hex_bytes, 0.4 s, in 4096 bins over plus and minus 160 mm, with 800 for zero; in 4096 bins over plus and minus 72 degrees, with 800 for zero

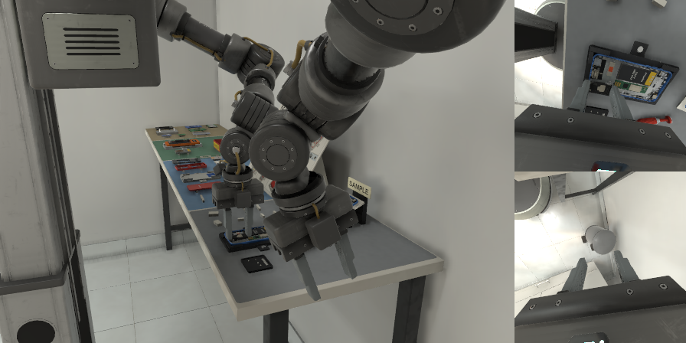R 102 297 465, 34 94 5, 88 -34 34, 50. L -45 394 816, 0 100 0, 94 0 35, 37. Base. Camera 430, 0 29 96, 100 0 0

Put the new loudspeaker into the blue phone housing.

8008008008008008008AA7F47ED8328577FE80EB13800800800
